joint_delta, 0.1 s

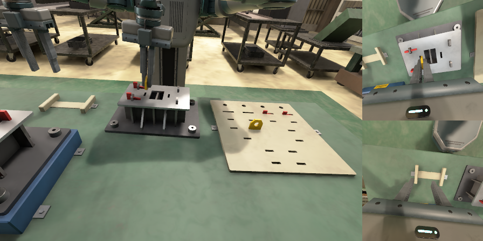R joints 108 66 -102 117 -81 91 -127, 508 -379 133, 0 0 -100, 4 100 0, 60. L joints 99 14 -93 99 99 -83 79, 555 -40 121, -1 -8 -100, 10 99 -8, 6. Torso joints 640. Camera 1072 50 358, -80 4 -60, 1 100 6

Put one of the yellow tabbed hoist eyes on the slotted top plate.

R500500500500500500501500 L488489494499487515545494
